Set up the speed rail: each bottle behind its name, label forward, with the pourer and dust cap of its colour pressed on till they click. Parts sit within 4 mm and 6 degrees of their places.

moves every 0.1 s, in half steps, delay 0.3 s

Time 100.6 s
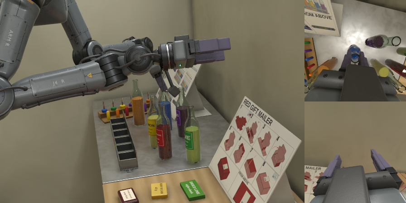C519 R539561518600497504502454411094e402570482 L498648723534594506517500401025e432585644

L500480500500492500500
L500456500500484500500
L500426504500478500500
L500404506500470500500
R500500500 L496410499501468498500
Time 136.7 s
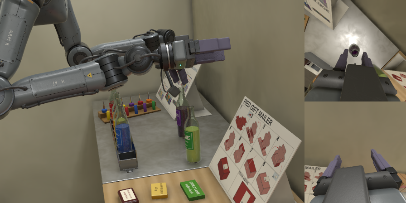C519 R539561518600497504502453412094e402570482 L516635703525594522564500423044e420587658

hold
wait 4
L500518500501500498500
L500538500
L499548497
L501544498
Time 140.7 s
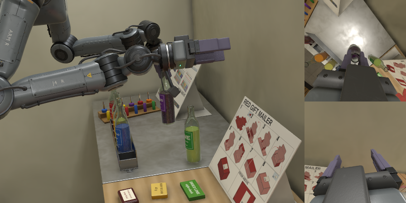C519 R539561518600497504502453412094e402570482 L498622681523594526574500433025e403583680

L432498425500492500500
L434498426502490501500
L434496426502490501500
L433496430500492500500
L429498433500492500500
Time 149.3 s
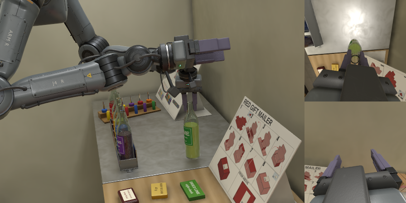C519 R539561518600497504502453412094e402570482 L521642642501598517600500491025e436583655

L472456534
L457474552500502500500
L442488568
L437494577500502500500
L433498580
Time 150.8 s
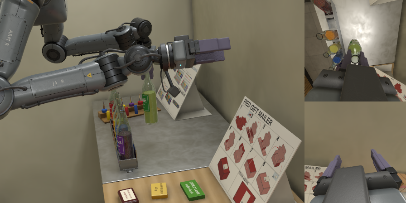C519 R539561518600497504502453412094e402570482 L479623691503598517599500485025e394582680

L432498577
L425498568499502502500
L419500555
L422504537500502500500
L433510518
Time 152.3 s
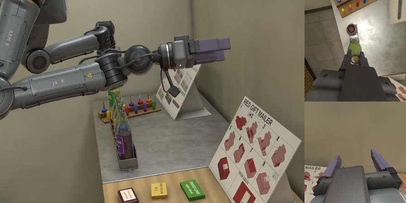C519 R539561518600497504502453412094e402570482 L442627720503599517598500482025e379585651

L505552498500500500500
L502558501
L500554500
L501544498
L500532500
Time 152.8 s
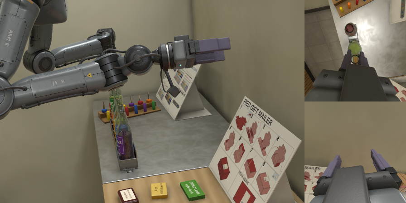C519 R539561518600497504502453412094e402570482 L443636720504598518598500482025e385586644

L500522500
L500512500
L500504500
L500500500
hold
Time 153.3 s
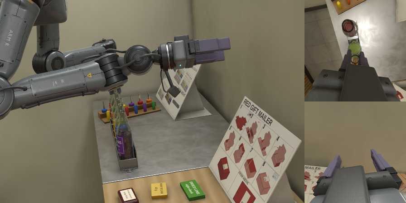C519 R539561518600497504502453412094e402570482 L443647720503598518598500482025e397587635

hold
L500502500500500500519
hold
hold
hold
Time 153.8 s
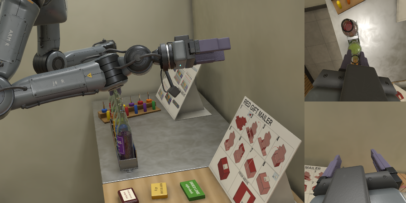C519 R539561518600497504502453412094e402570482 L443647720503598517598500482025e397587635

hold
L500500500
L499488502
L499468502
L499456508502502501500
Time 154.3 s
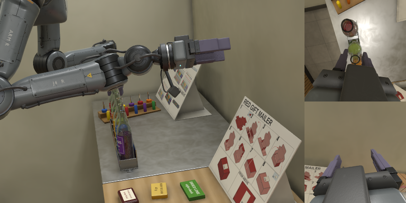C519 R539561518600497504502453412094e402570482 L443648720503598517598500481044e398587635

L502456518503504499500
L505468536504506500482
L510482564509510499500
L512492588512512496500
L516496600512514496500
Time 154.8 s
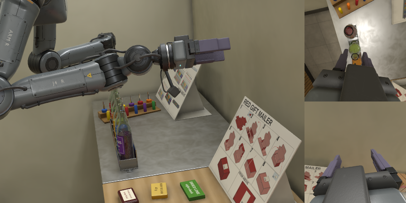C519 R539561518600497504502453412094e402570482 L443639723504598519598500480044e391587640

L513502606514516497500
L512510609517516496500e596496534
L514518604515516495500
L516520604515516495500
L512520605515516495500
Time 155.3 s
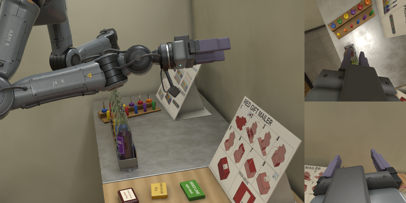C519 R539561518600497504502453412094e402570482 L446637748510595529594500467026e409589648

L512522603515516493500
L514522604514516492500
L516522604514516492500
L513522597513514494500
L510524581510512495500
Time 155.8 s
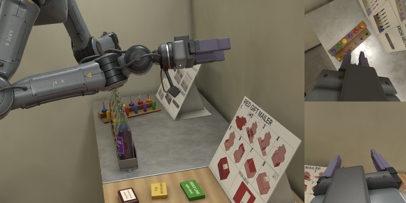C519 R539561518600497504502453412094e402570482 L450644777521590538588500453026e428585664

L508524559508508495500
L504520534506506496500
L501516513
hold
hold
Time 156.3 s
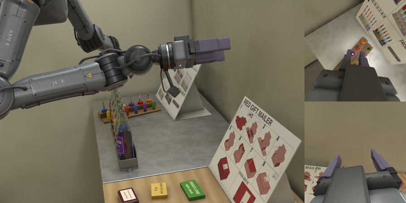C519 R539561518600497504502453412094e402570482 L454650799530585544582500443026e429577687

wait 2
R500504500 L500504500
R500516500e499518502 L500516500e504514500
R500532500e499536502 L500532500e504532500
R500546500e499544502 L500546500e502542501
R500552500e499544502 L500552500e498540506
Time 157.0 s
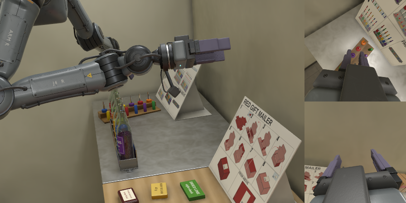C519 R539562518600497504502453412094e402570482 L454651799531585544582500443026e428576690

R500548500e499542502 L499548502e499540504
R500542500e500542500 L500542500e500542500
R500540500e500542500 L500540500e501542498
R500536500e501540498 L501536498e501542496
R500524500e503536497 L500524500e503540493
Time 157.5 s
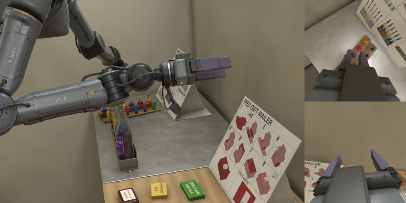C519 R539574518600497504502453412094e401581483 L454664800531585544582500443026e428586691

Re503520497 L500510500
R500500500
hold
hold
hold
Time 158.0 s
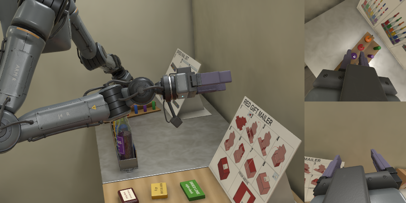C519 R539581518600497504502453412094e402590482 L454671799531585544582500443026e429596690

hold
hold
L499500497499500502500
hold
L500500500
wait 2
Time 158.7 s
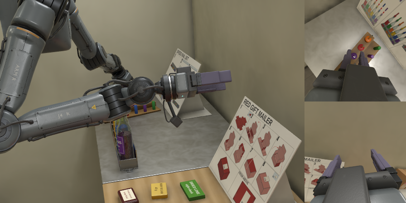C519 R539581518600497504502453412094e402590482 L454671799530585544582500443026e428596690

hold
L503518499
L503536499499500497500
L500546500
L498546499
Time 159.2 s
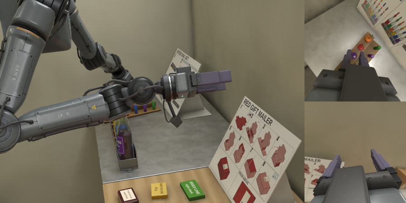C519 R539581518600497504502453412094e402590482 L454672799530585544582501443026e428596690

L498536499
L501522498
L501510498
L500502500
hold
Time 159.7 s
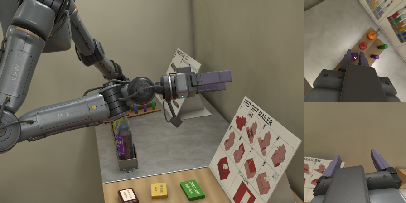C519 R539581518600497504502453412094e402590482 L454683799531585543582499443026e426593696

L500500500500500500474
hold
hold
hold
hold
hold
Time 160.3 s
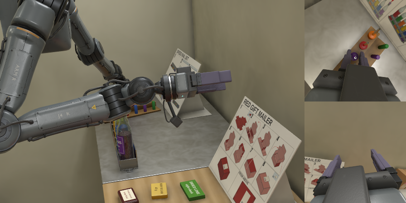C519 R539581518600497504502453412094e402590482 L454683799531585543582499443020e425592697

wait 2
L499478502
L500454500501500503500
L502428494
L504410489
L509404476e526518443
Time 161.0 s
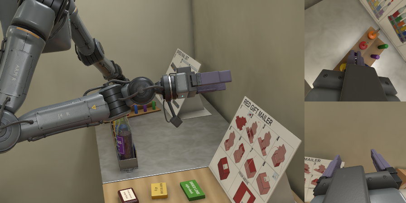C519 R539581518600497504502453412094e402590482 L454681799531585543582499443008e426593696

L513408460500502500500e526518437
L522418442501504498500
L524428430500504500500
L529442419498504499500
L531456411498504499500
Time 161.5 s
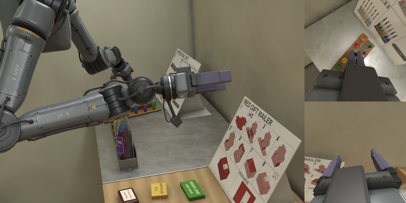C519 R539581518600497504502453412094e401590483 L456658794530585544582501442008e432599680

L532468405500506500500
L532478403500506500500
L535482402
L535482402500504500500
L533482401500506500500
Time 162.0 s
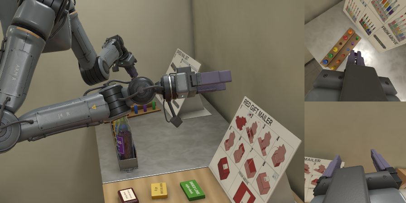C519 R539581518600497504502453412094e402590483 L463642771532585542579500439008e432604658

L532480403498506499500
L534480404498506499500
L534480404500506500500
L534480404
L534480404500504500500
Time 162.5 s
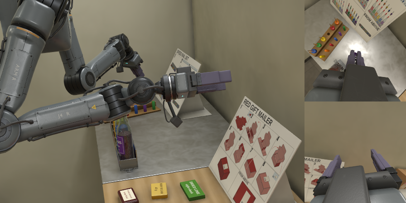C519 R539581518600497504502453412094e402590483 L472637743534585541576500436008e419607639

L531482411500506500500
L530482420498506499500
L529482423498506499500
L528484425
L528484427499504502500e508438672
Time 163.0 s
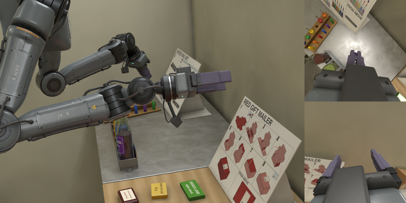C519 R539581518600497504502453412094e402590483 L482631717536584540574501432008e389607652

L530482421499506502500
L532480410500506500500
L529484417500504500500
L526490433500504500500
L519500450
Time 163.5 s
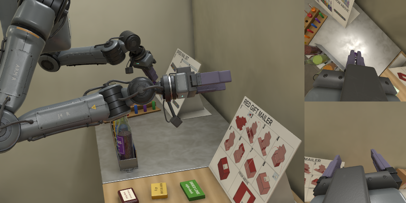C519 R539581518600497504502453412094e401590483 L489627695537585538571500429008e387592697

L513508473
L508506490
L504502500
hold
L501500503
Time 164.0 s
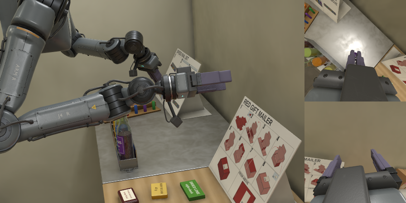C519 R539581518600497504502453412094e402590483 L494626678538585537569500427008e403584710

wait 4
L502500501
hold
hold
hold
B498500499
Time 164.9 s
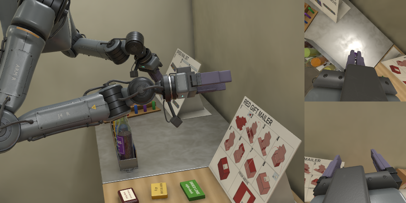C519 R539581518600497504502453412094e401590483 L495626678538585537569500427008e404585710

B490499493
B478499483
L494502498 B465499474
B454499467
B445498461
B440498456
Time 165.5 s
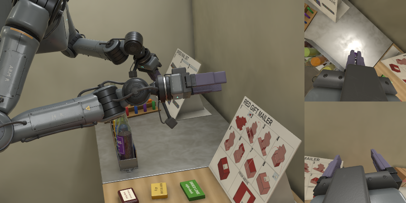C519 R534581514600496502500453412094e395590482 L493626675539585536567500426008e402585709

B439499455
B440499456
B444499459
B450499464
B460498470
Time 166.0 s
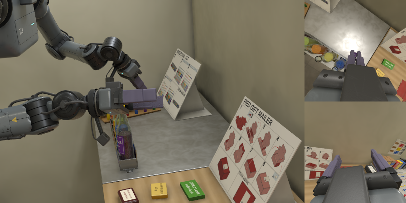C519 R491581491599497486487453413094e349590480 L475626655544585529555500416008e391585703

B472499479
B485499488
hold
hold
hold
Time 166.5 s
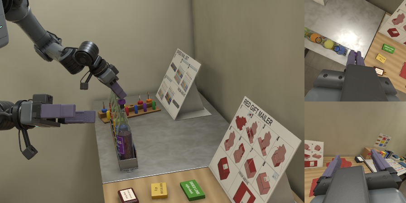C519 R452582477597497474476453415094e311590484 L458626642548585524544500410008e381585700

hold
hold
hold
hold
L499498497500502500500
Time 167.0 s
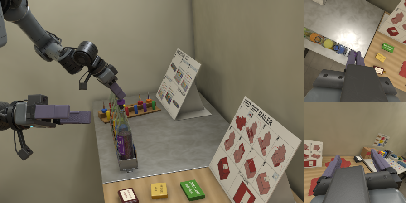C519 R451581476596497473475453415094e309590484 L458626641548585523543500410008e381585700

hold
hold
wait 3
L500506500
L499514502498500499500
L499524502
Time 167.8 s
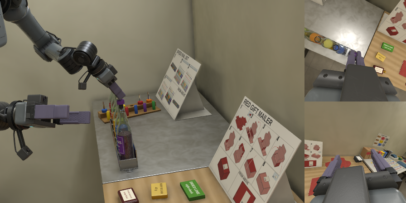C519 R451581476596497473475453415094e309590484 L458626641548585523542500409008e381585700

L500534500
L500532500
L498524499
L496516499
L496514500
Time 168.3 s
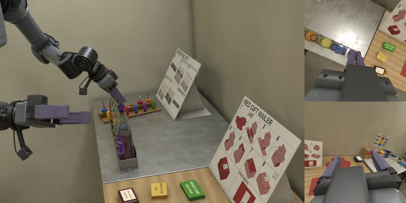C519 R451581476596497473475453415094e309590484 L458632641548585522542499409008e378587698

L494520500
L492526499
L492530499
L492532499
L489532500
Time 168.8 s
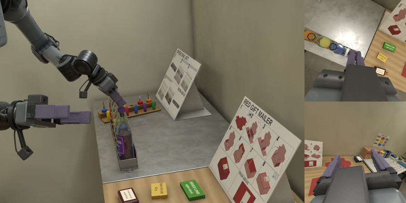C519 R451581476596497473475453415094e309590484 L458634641550584522542499409008e378586699

hold
L489534500
hold
hold
hold
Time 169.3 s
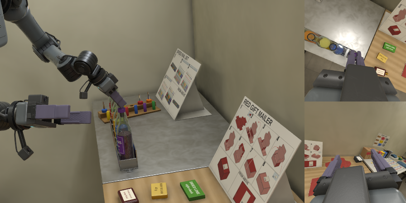C519 R452581476596496473475453415094e309590484 L458634641550584522542499409008e379585699

L496502499
L496502499500500504510
L501502498499500502506
L502502501499500502500
hold
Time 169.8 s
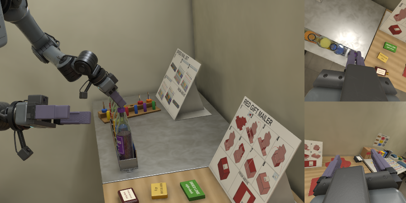C519 R451582476596497473475453415094e309590484 L458634641549584522542499409008e378586699

L498502499
hold
L498498499500500500512
L498480499502500501500
L501458503
